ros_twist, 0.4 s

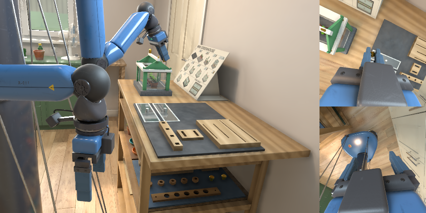R 225 -235 45, 0 0 -100, 0 -100 0, 94. L 352 471 234, 43 25 -87, 52 -86 1, 15. Base. Camera 374 -694 393, -2 94 -33, 100 5 8

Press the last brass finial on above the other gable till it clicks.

right_twist: {linear: {x: 0.000, y: 0.000, z: 0.000}, angular: {x: 0.00, y: 0.00, z: 0.00}}
right_gripper: {position: 0.094}
left_twist: {linear: {x: -0.052, y: 0.216, z: 0.069}, angular: {x: 0.00, y: 0.00, z: 0.39}}
left_gripper: {position: 0.000}
cmd_vel: {linear: {x: 0.000, y: 0.000}, angular: {z: 0.000}}
